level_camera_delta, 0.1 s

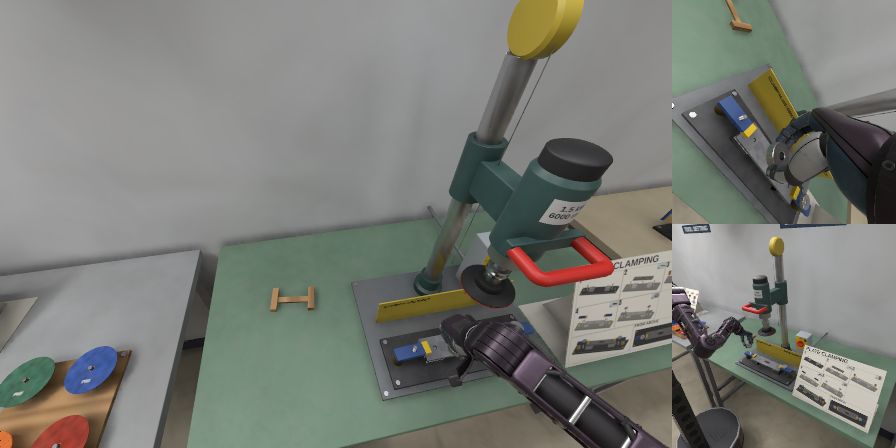R 263 603 242, 29 96 -5, -28 13 95, 29, tips 12 18 105, 20 59 105, 5 60 105, -8 36 47, -18 35 43. Base. Camera 790, 0 69 73, 100 0 0

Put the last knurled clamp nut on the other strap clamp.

R462535529510487501485t500516496i499494498m500491497r500499500l501499501 B500500500
